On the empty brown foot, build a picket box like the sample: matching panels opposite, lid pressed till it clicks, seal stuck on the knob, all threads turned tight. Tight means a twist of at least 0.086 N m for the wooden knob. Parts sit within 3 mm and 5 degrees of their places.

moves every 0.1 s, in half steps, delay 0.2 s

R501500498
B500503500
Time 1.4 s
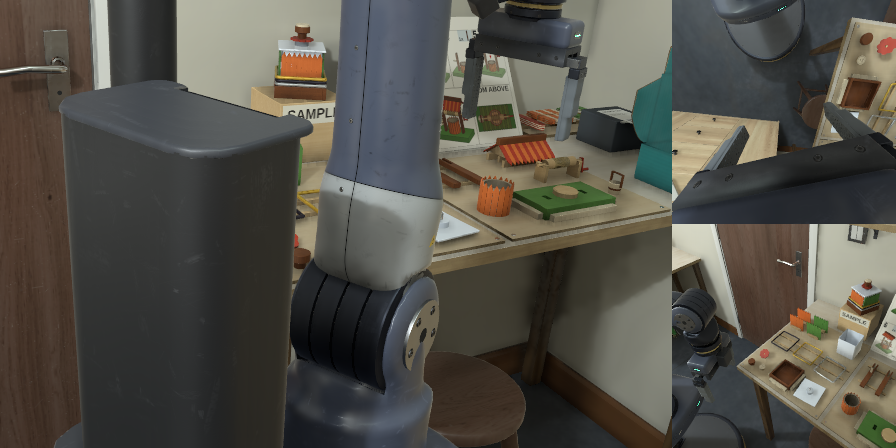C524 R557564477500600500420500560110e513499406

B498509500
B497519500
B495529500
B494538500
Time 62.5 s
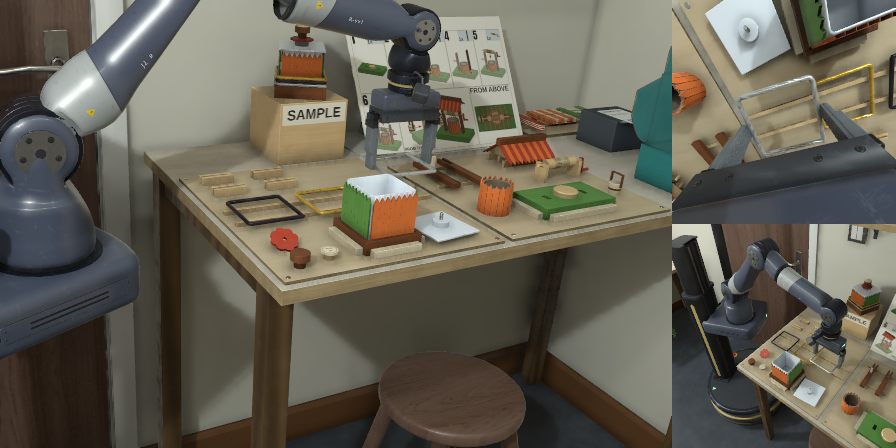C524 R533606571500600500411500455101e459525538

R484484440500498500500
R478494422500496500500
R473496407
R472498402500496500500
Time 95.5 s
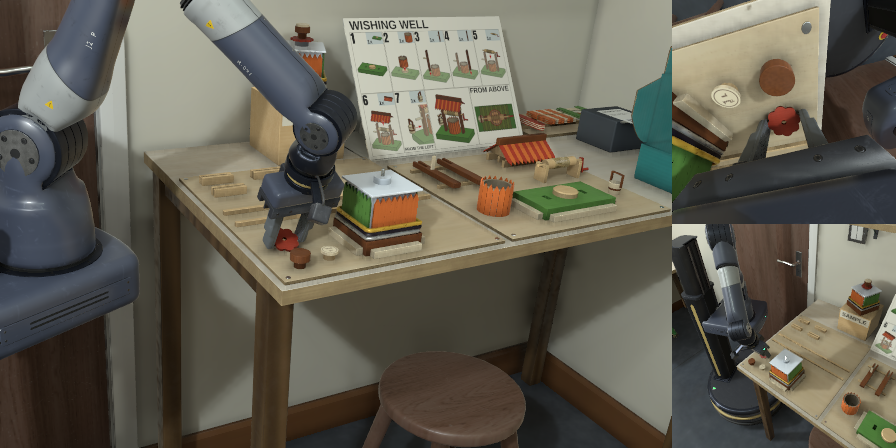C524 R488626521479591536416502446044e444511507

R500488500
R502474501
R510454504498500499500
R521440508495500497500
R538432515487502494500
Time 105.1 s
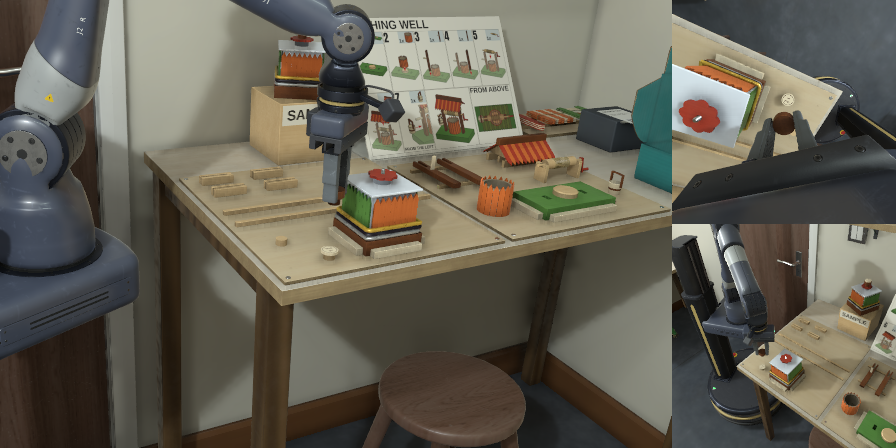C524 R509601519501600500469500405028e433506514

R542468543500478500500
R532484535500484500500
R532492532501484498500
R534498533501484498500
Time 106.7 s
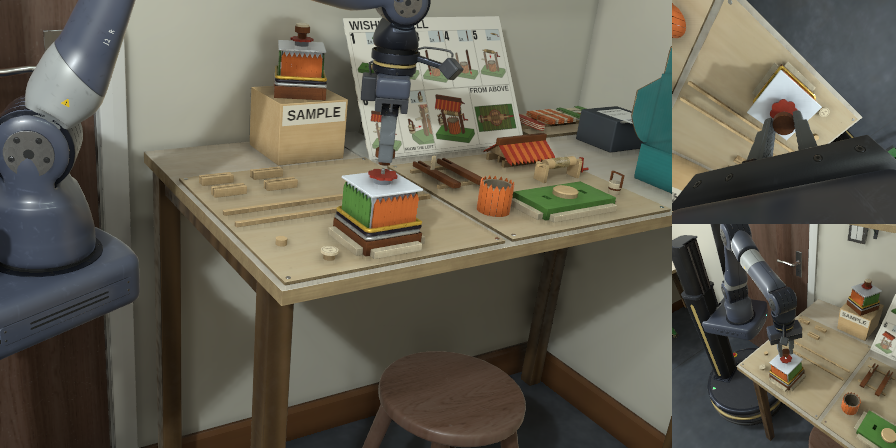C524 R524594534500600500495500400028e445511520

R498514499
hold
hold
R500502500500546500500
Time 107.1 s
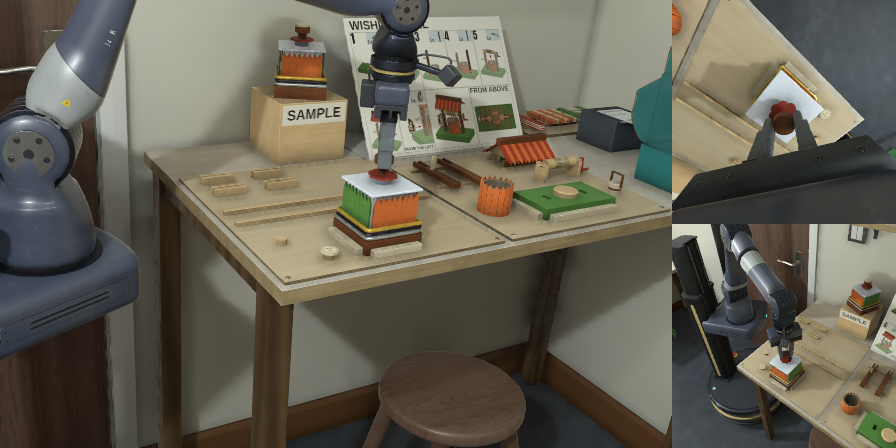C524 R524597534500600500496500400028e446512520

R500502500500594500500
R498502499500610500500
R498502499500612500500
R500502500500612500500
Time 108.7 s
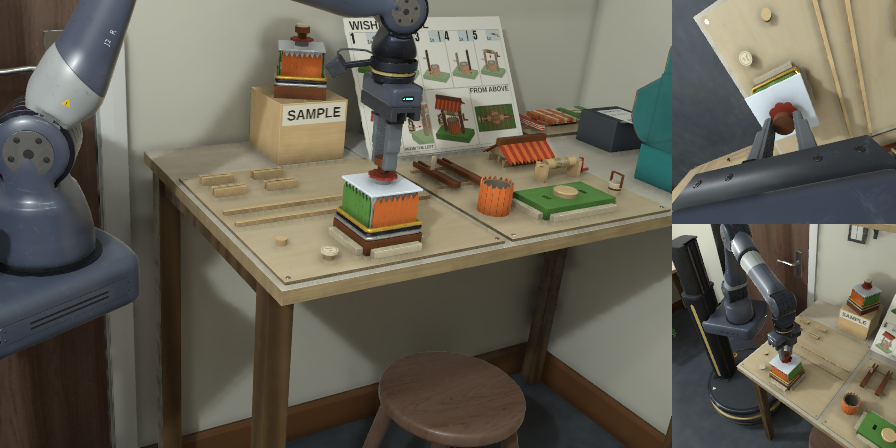C524 R524597534500600500484500599028e446512520

R500502500500614500500
R500502500500614500500
R500500500500614500500
R500500500500614500500
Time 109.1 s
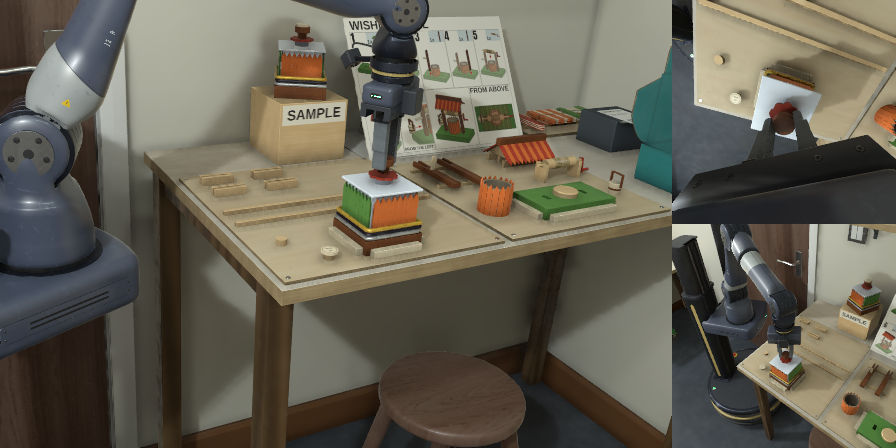C524 R524597534500600500562500579028e446512520

R498500499500612500500
R498500499500610500500
R498500499500612500500
R500500500500612500500
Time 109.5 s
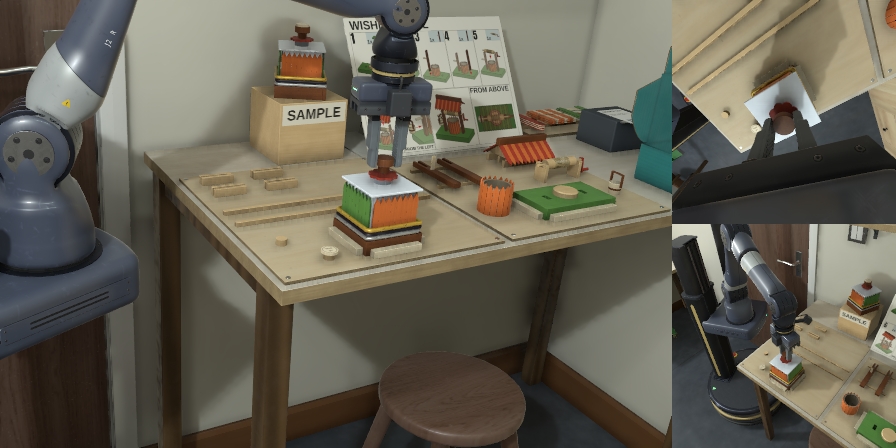C524 R524597534500600500600500506028e446512520

R500500500500614500500
R498500499500614500500
R498500499500602500510
R498500499500564500508
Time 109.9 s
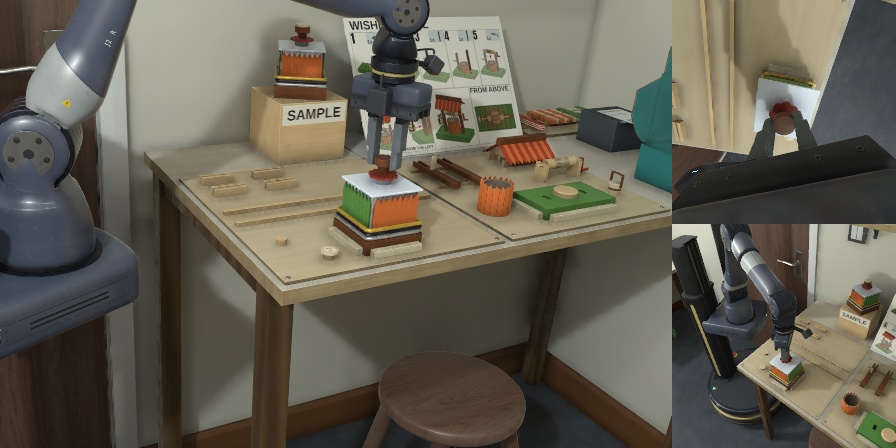C524 R524598534500600500572500430028e446512520

R500500500500524500500
hold
hold
hold
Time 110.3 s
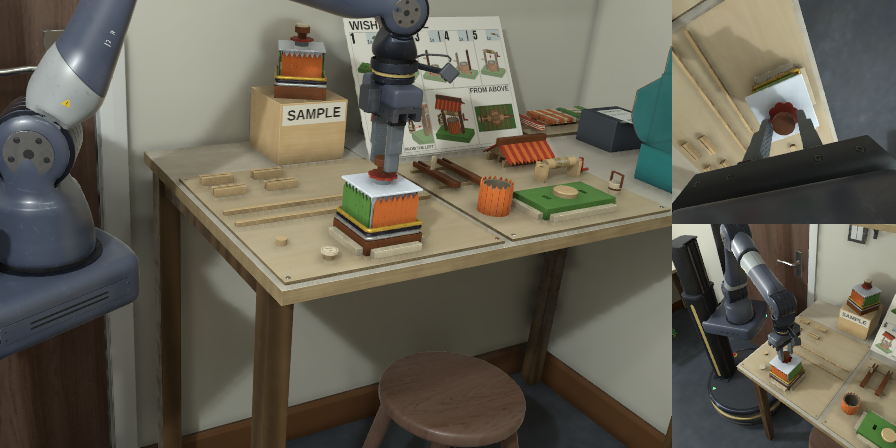C524 R524598534500600500539500408036e446512520

R498500499500452500500
R498500499500406500500
R498498499500392500500
R499498502500388500500
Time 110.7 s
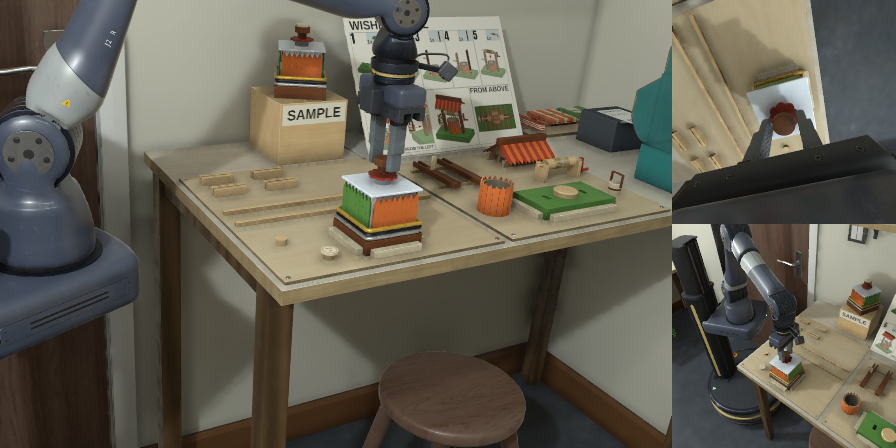C524 R524598534500600500567500426036e446512520

R499498502501390498500
R498500499503390499500
R499500497500390500500
R500500500500390500500
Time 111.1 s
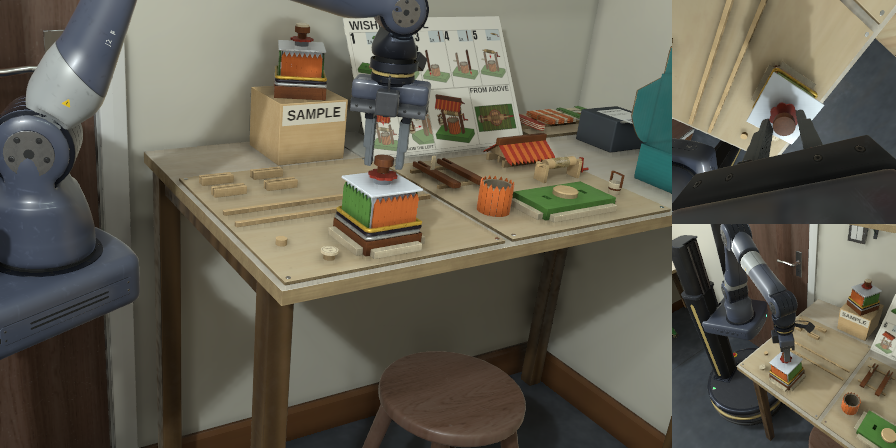C524 R524598534500600501600500500036e445512520

R499498502500388500500
R498498499500390500500
R498498499500390500500
R498500499500388500500
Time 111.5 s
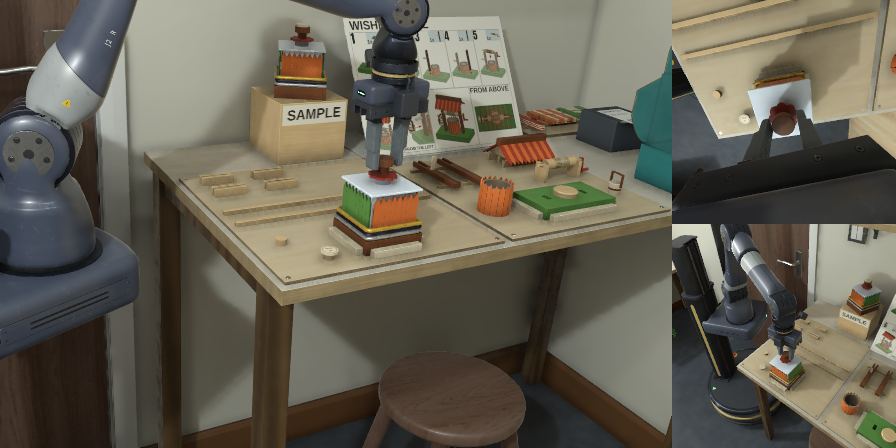C524 R524598534500600500568500574036e446512520

R498500499500388500500
R498500499502390501500
R500498500502388501500
R500498500501390498500
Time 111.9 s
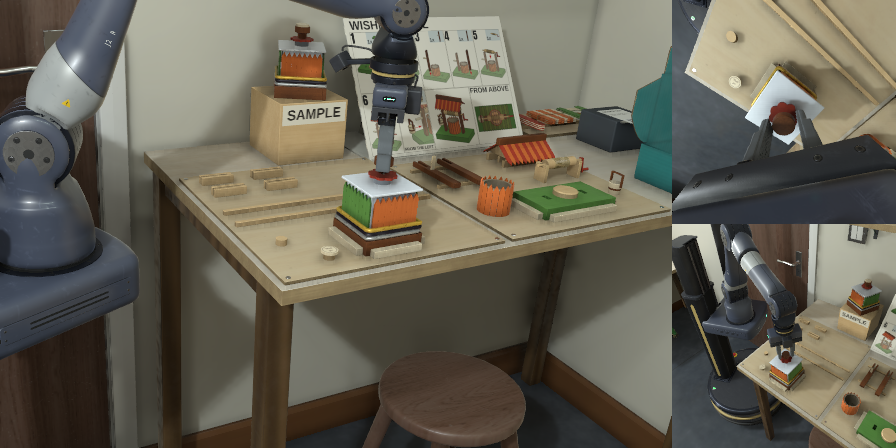C524 R524598534500600500490500600036e446512520

R498500499501390498500
R498500499500390500500
R500500500500390500500
R500498500500390500500
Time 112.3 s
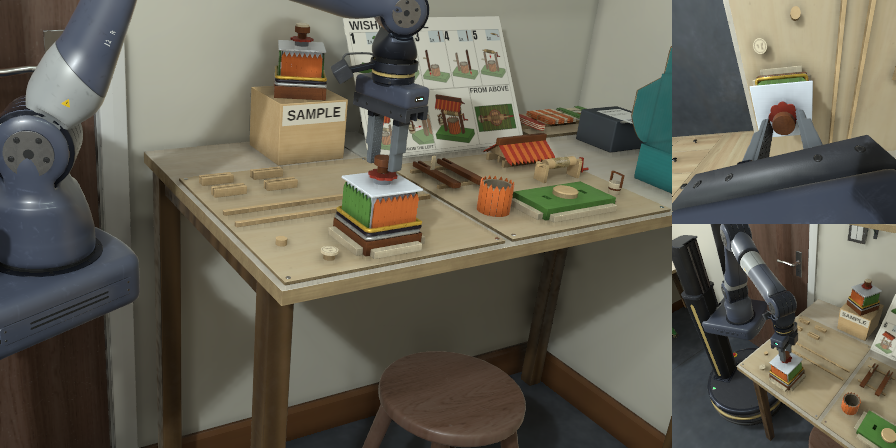C524 R524598534500600501420500560036e446512520

R498498499500388500500
R498500499501388498500
R497500501501388498500
R498498499500390500500
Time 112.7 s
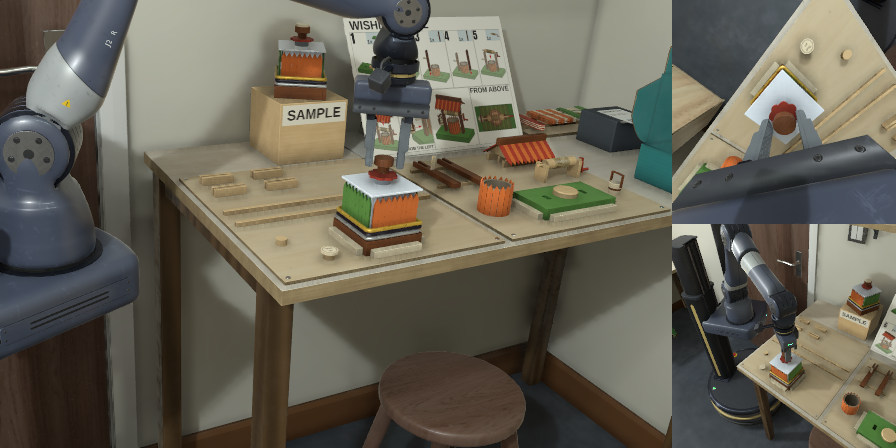C524 R524598534500600500402500481036e446512520

R500498500500388500500
R500500500500390500500
R498500499501390498500
R498498499501396498500
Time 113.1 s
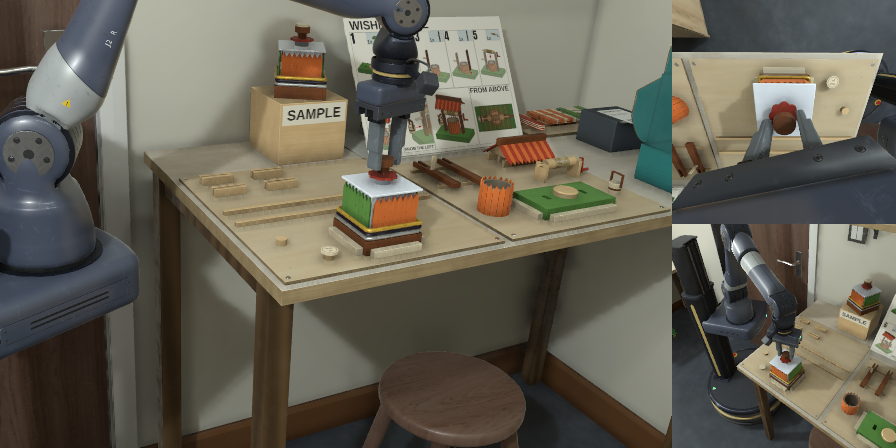C524 R524598534500600500448500415036e446512520

R498498499500434500500
R500498500500476500500
hold
R498500499500500500483
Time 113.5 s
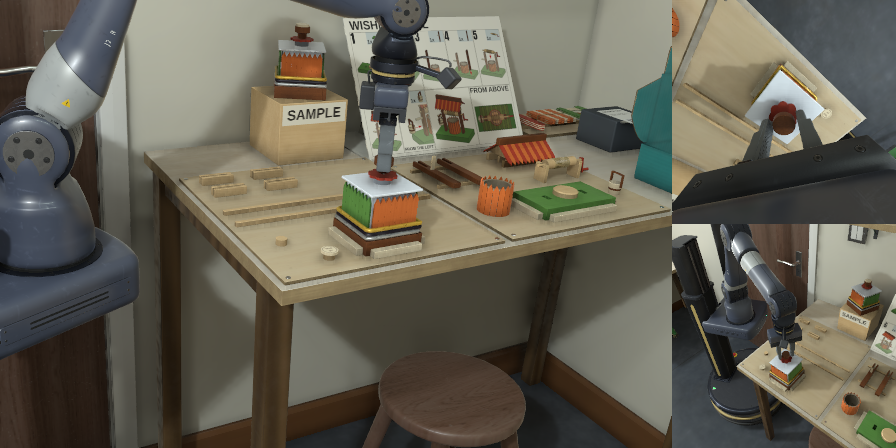C524 R524598534500600500495500400036e446512520

hold
hold
hold
R500498500500508500500
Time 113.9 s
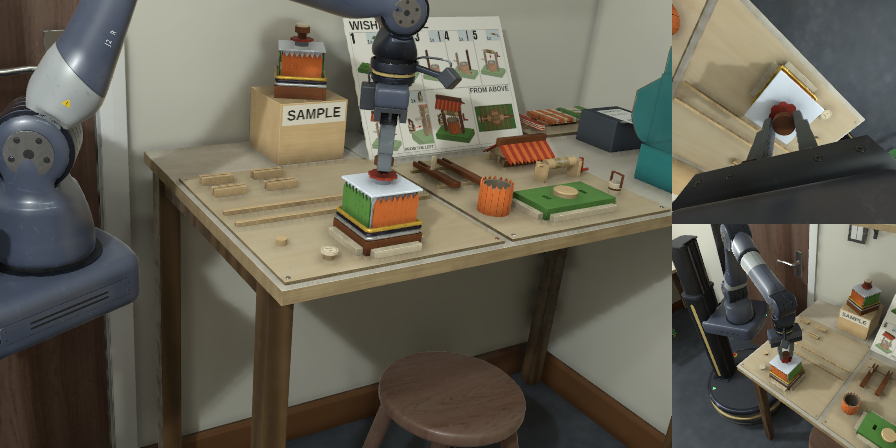C524 R524598534500600500495500400028e446512520

R500498500500546500500
R498498499500588500500
R498500499500606500500
R498498499500612500500
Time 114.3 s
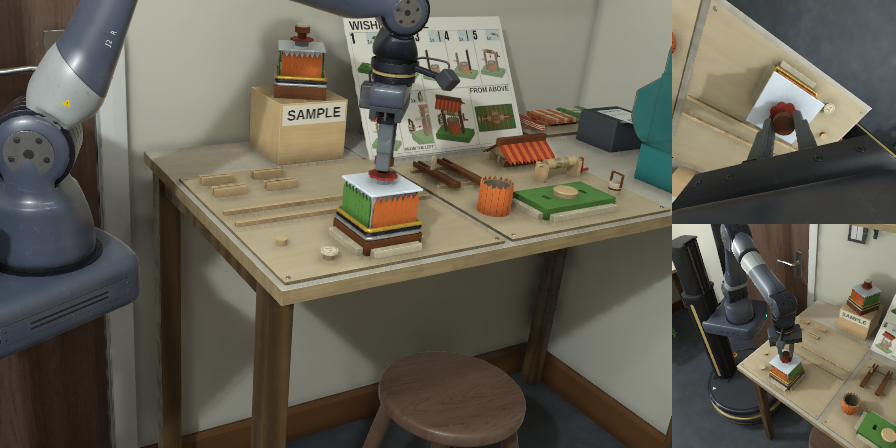C524 R524598534500600500463500407028e446512520

R500498500500612500500
R500498500500612500500
R500500500500610500500
R497500501500610500500
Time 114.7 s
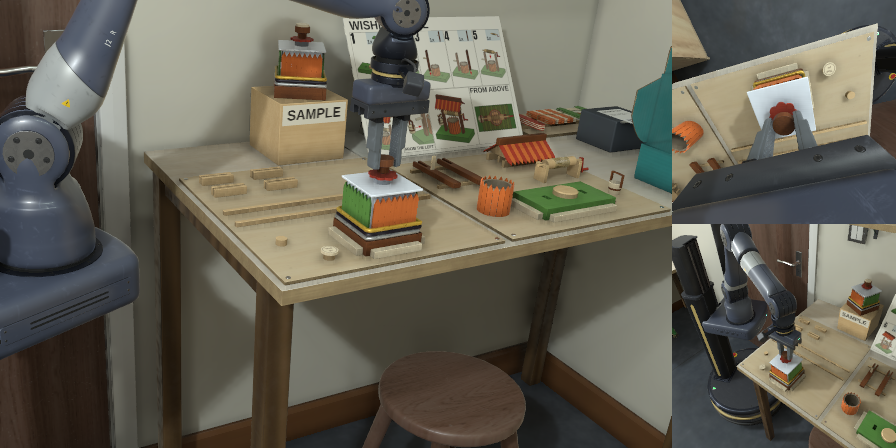C524 R524598534500600501406500466028e446512520

R497498501499610502500
R498498499499610502500
R500498500500612500500
R498498499500610500500
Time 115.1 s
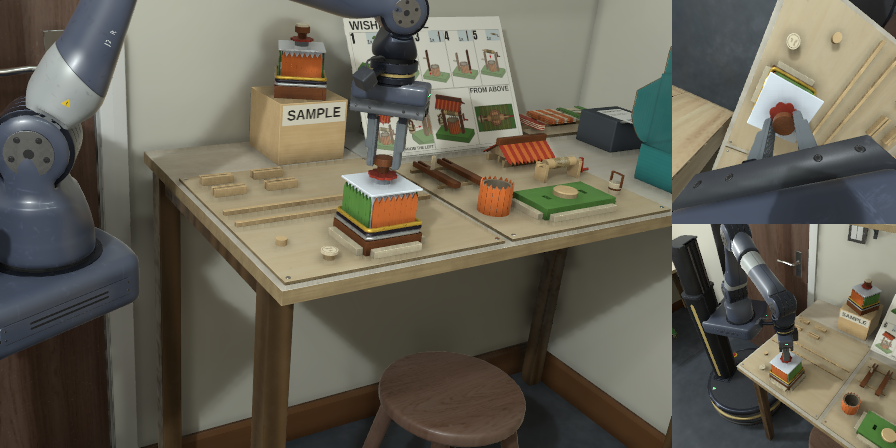C524 R524598534500600500411500546028e446512520

R498498499500612500500
R498500499500614500500
R500500500500612500500
R500498500500610500500
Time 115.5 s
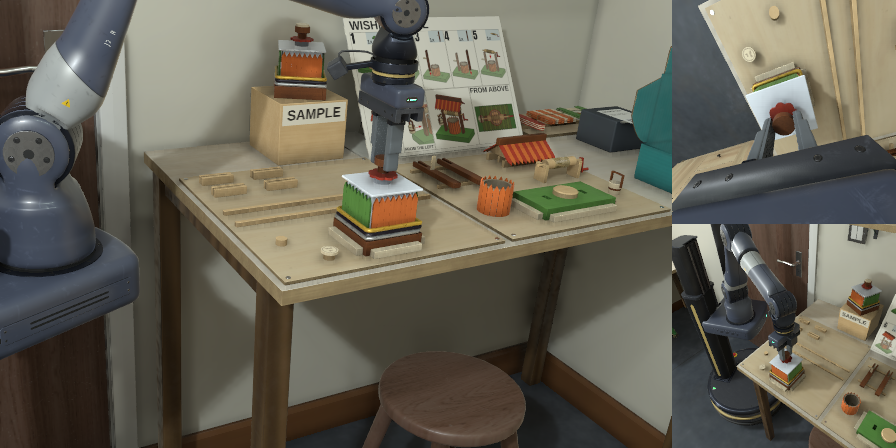C524 R524598534500600500475500597028e446512520

R498498499500610500500
R498498499500612500500
R498498499500612500500
R500498500500610500500
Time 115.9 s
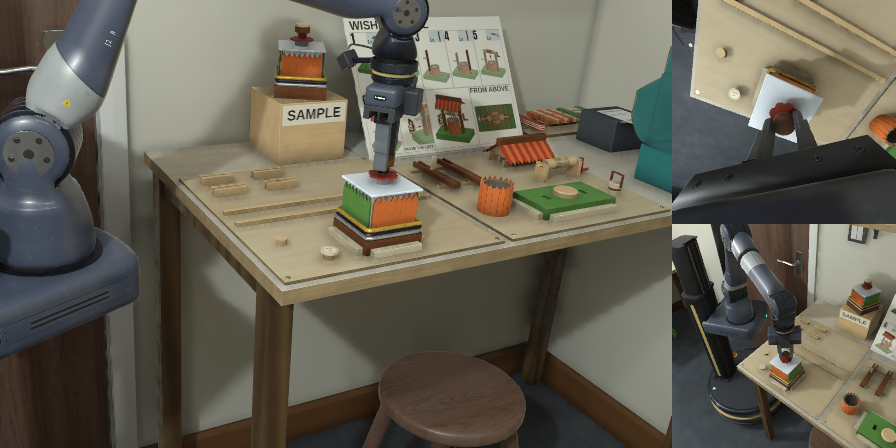C524 R524598534500600500554500584028e446512520

R500498500500612500500
R500498500500612500500
R497500501500612500500
R497500501500612500500
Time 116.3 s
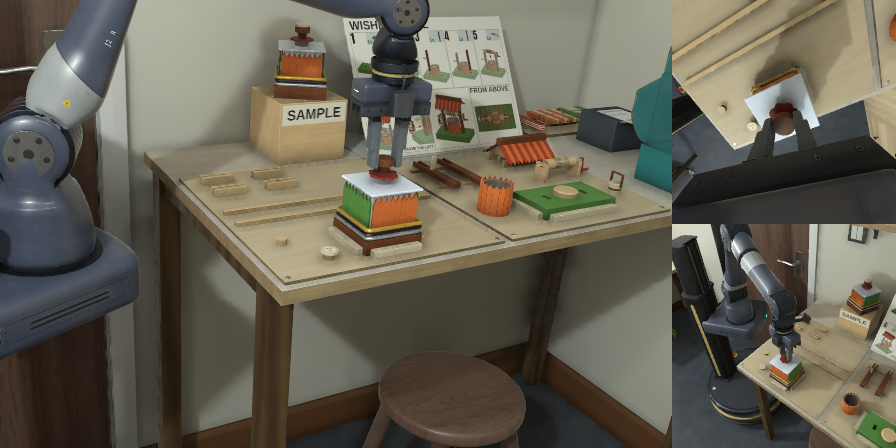C524 R524598534500600500599500517028e446512520

R498498499500610500500
R500498500500610500500
R500498500500614500500
R500498500500606500510
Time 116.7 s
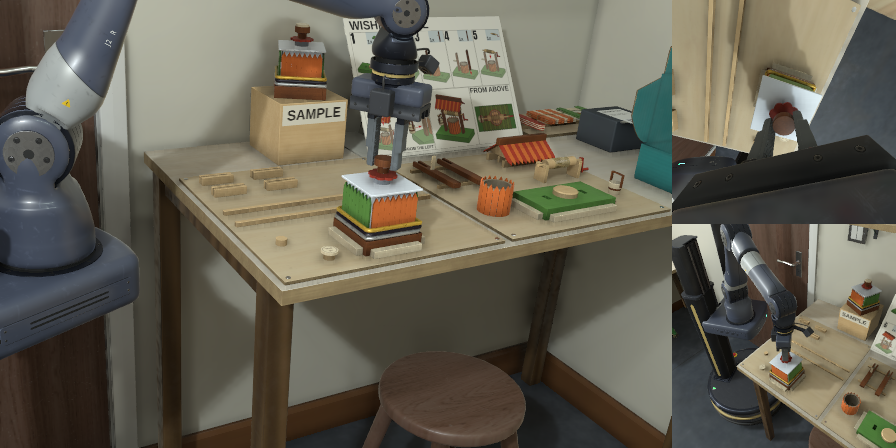C524 R524598534500600500579500439028e446512520

R498498499500566500508
R498500499500522500500
hold
hold
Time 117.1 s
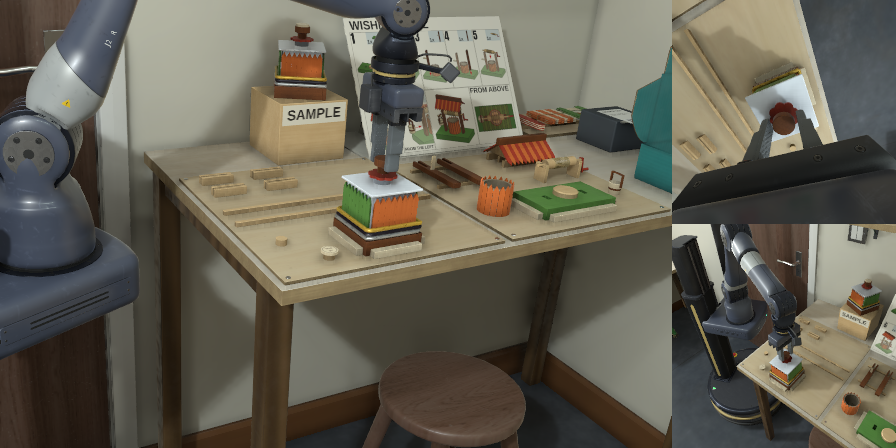C524 R524598534500600500539500408036e446512520

hold
R498498499500454500500
R498498499500408500500
R500498500501392498500
R499500502501390498500
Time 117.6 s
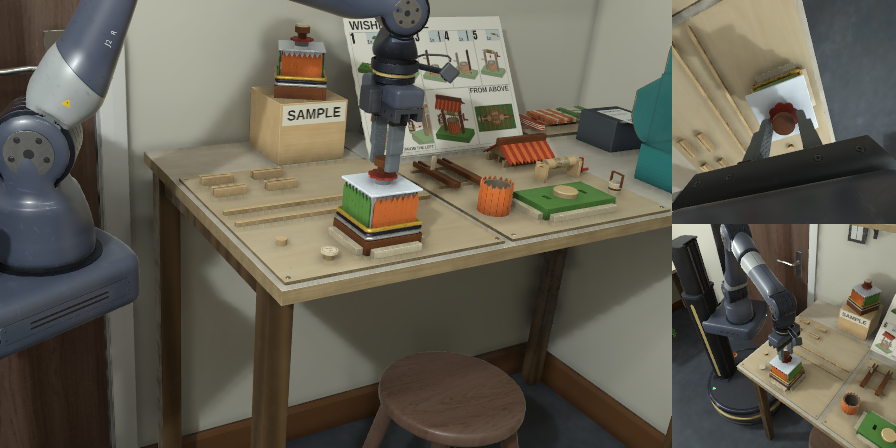C524 R524598534500600500560500420036e446512520

R498500499500386500500
R498498499500388500500
R498498499500388500500
R498498499500388500500
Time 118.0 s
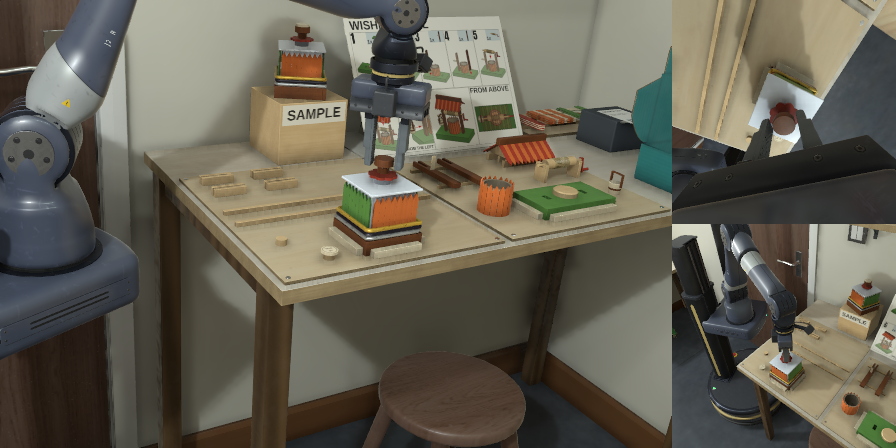C524 R524598534500600500599500490036e446512520

R500500500502388501500
R500500500502388501500
R498500499501390498500
R498498499501390498500
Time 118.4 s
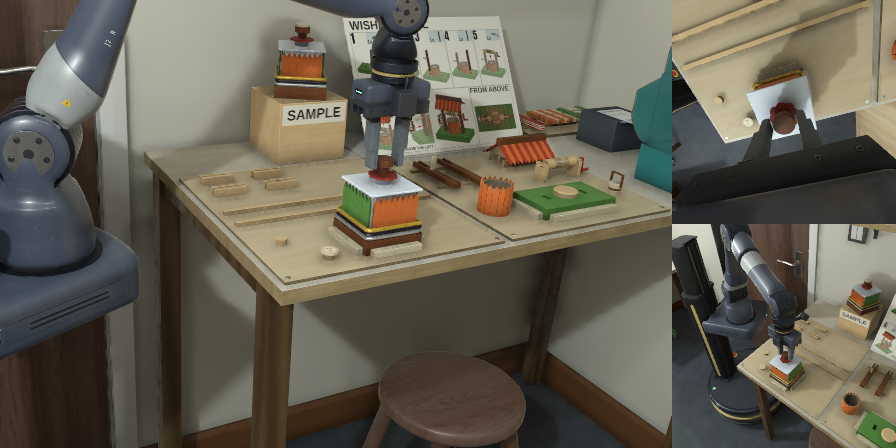C524 R524598534500600500574500567036e446512520

R498498499500390500500
R500500500500390500500
R499500502500386500500
R498498499500388500500
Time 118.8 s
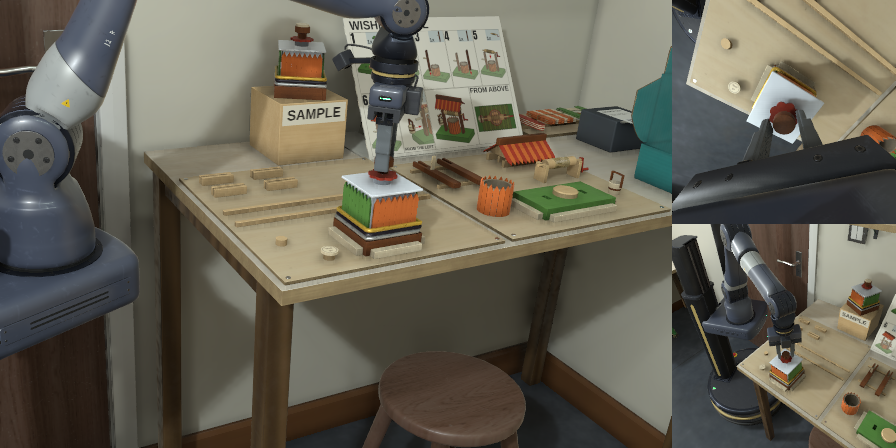C524 R524598534500600500501499600036e446512520

R498498499500388500500
R498498499500388500500
R500500500500386500500
R500500500501388498500
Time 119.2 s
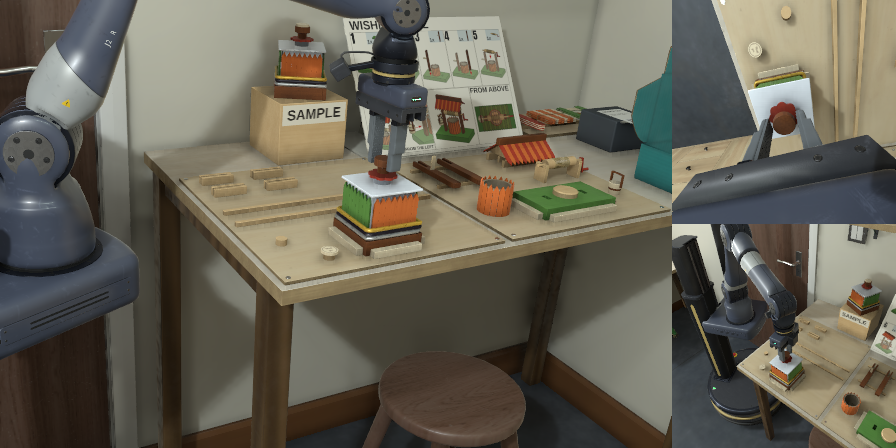C524 R524598534500600500427500569036e446512520

R498500499501388498500
R498498499500390500500
R498498499500388500500
R500500500500390500500
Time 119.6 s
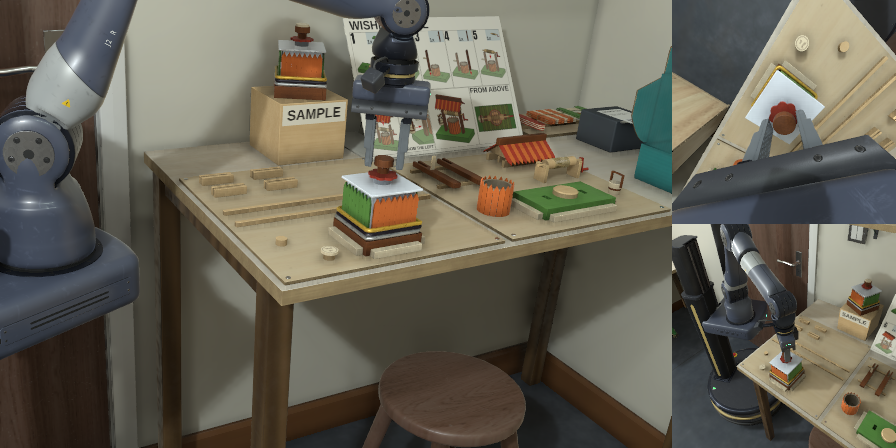C524 R524598534500600500400500491036e446512520

R498500499500388500500
R500498500500390500500
R498498499501388498500
R498500499501396498500
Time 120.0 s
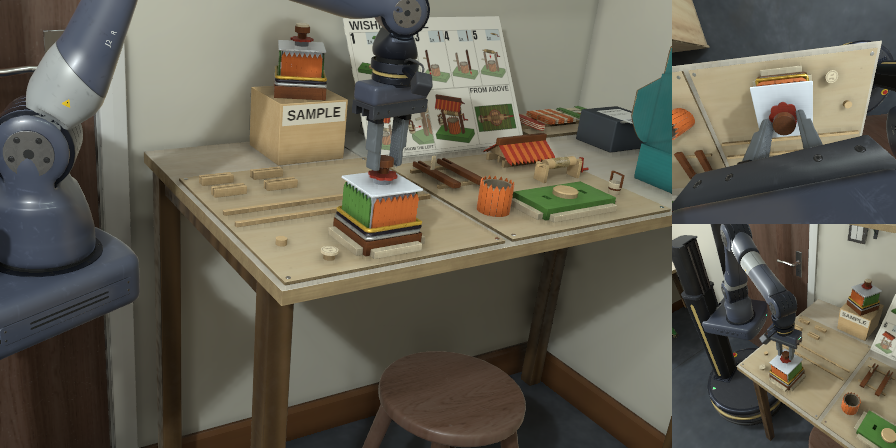C524 R524598534500600500439500421036e446512520

R498500499500434500500
hold
R499498502
R499498502500500500483
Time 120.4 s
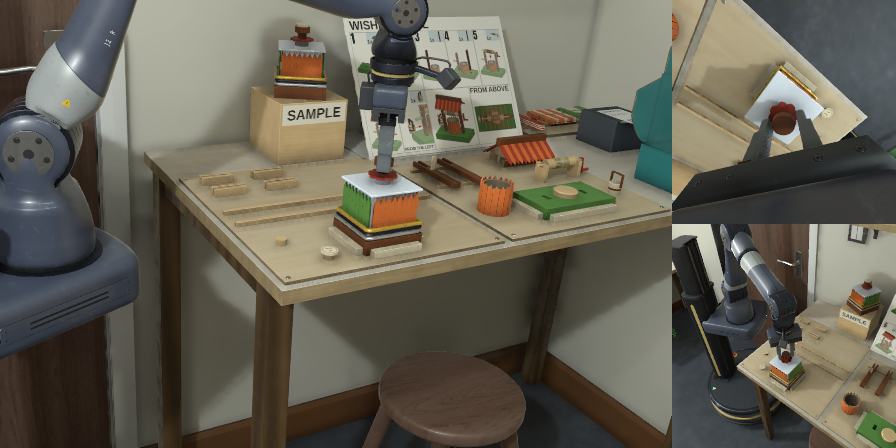C524 R524598534500600500495500400036e446512520

hold
hold
hold
R498500499500508500500
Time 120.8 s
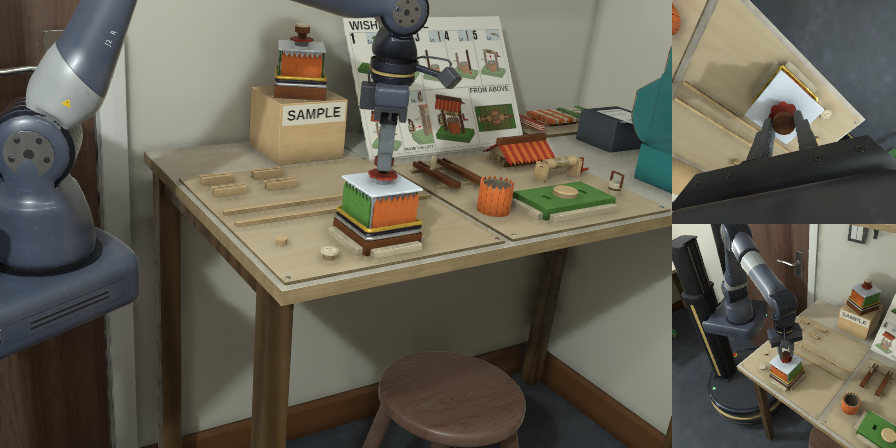C524 R524598534500600500495500400029e446512520

R498500499500546500500
R498500499500588500500
R498500499500606500500
R498500499500610500500
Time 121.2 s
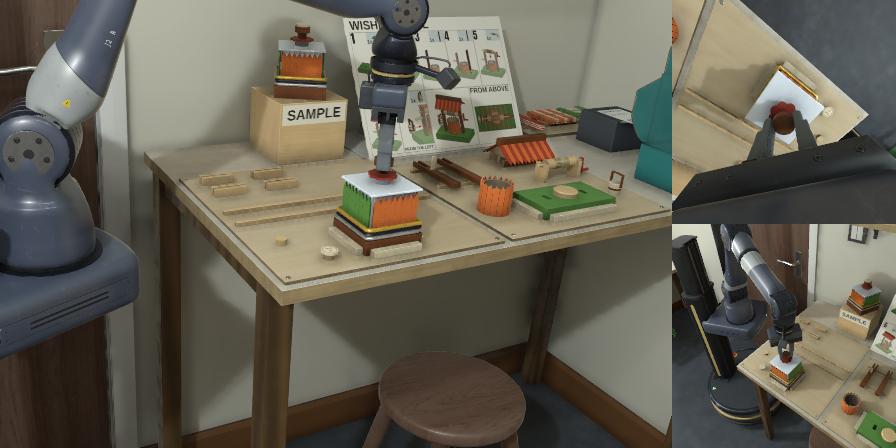C524 R524598534500600500472500404028e446512520

R498500499500612500500
R500500500500612500500
R500498500499610502500
R500498500500612500500
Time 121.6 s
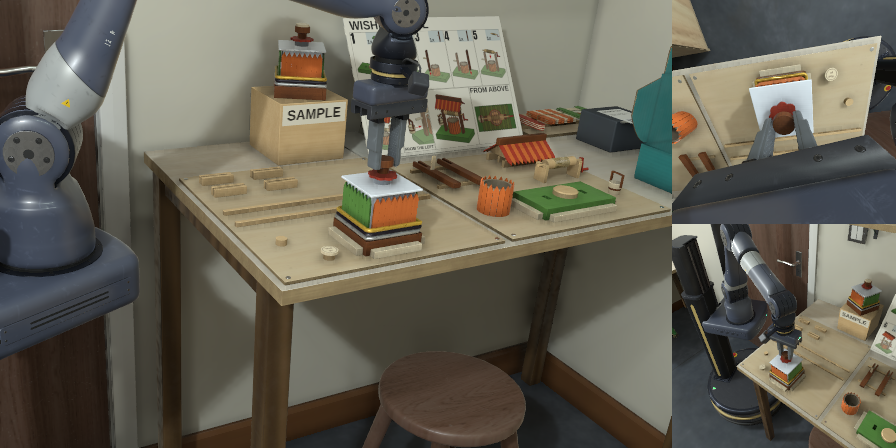C524 R524598534500600500410501455028e446512520

R498500499500610500500
R498500499500612500500
R500498500500612500500
R500498500500612500500
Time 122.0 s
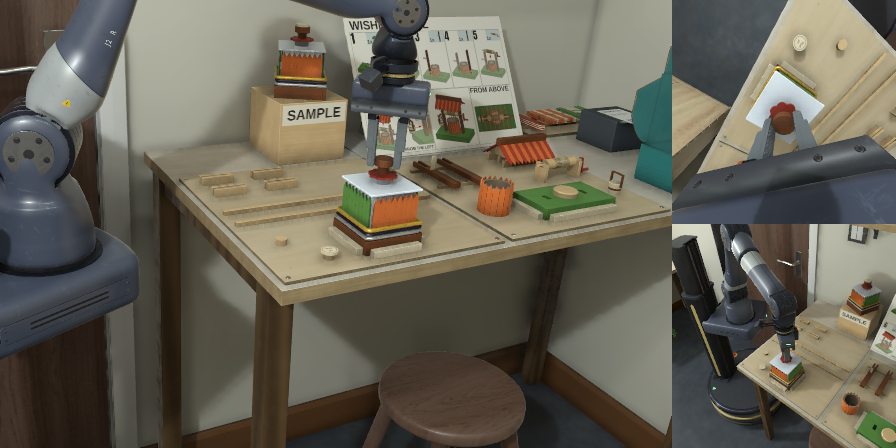C524 R524598534500600500407500536028e446512520

R498500499500612500500
R498500499500612500500
R498498499500612500500
R500498500500610500500
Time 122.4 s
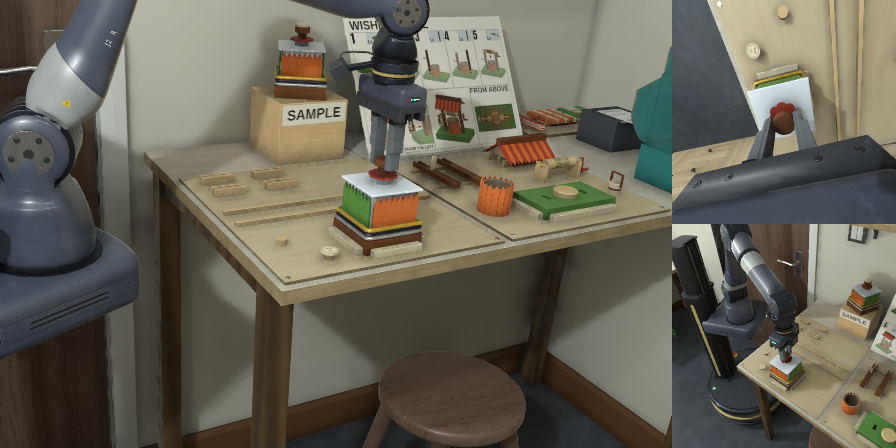C524 R524598534500600500464500593028e446512520

R500498500500610500500
R500498500500610500500
R498498499500612500500
R498500499500614500500
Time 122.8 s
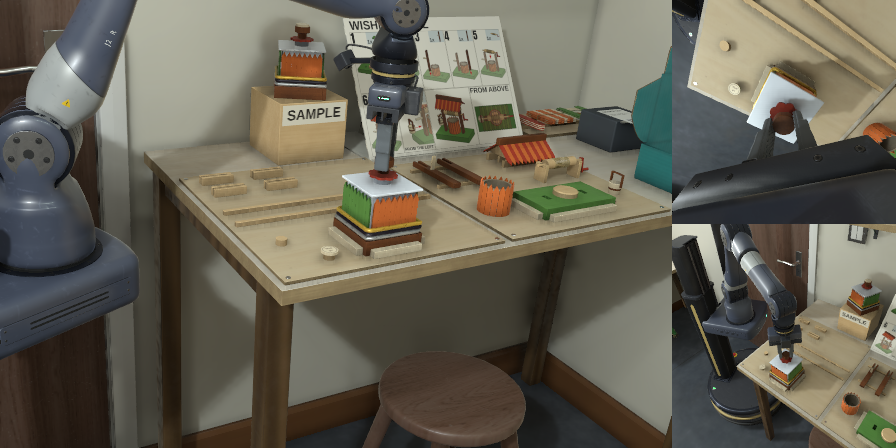C524 R524598534500600500544500590028e446512520

R498500499500614500500
R498498499500612500500
R500498500500610500500
R500498500500612500500
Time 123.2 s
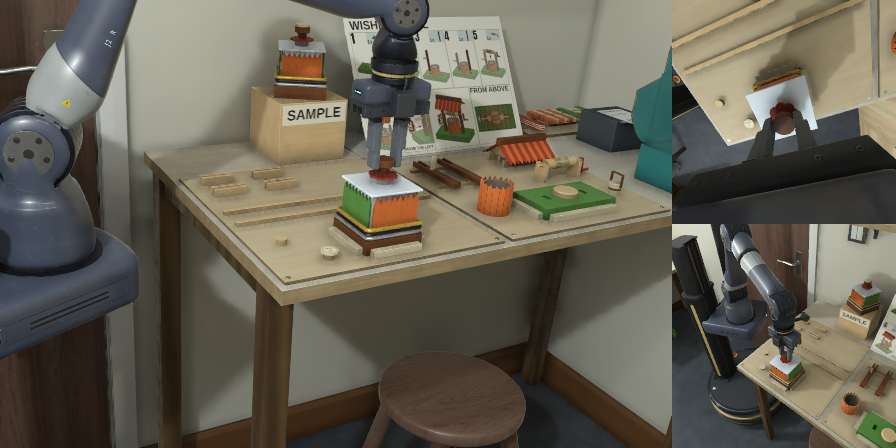C524 R524598534500600500596500527028e446512520

R499498502500612500500
R497498501500612500500
R498498499500612500500
R498500499500604500510
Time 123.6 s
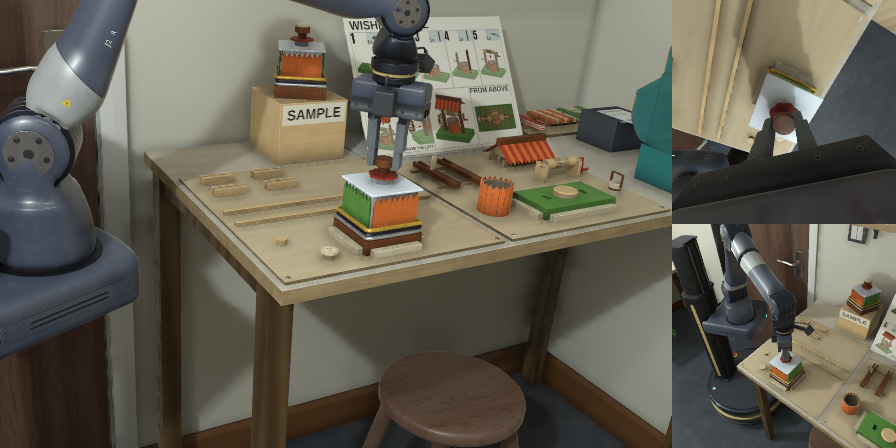C524 R524598534500600500585500447028e446512520

R498500499500566500508
hold
R500498500500504500500
hold
